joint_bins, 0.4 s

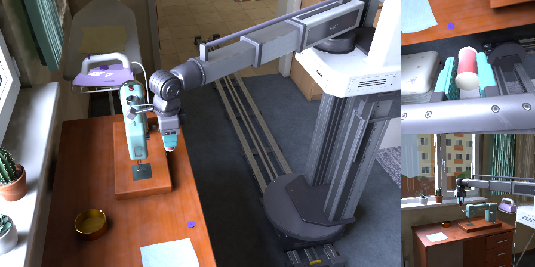R joints -26 162 179 0 -90 26, 717 325 313, 0 1 -100, -1 -100 -1, 26. Torso joints 786. Camera 795 1165 1016, -15 -76 -63, -98 21 -1

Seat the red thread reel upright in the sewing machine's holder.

154 124 124 128 128 102 60 128
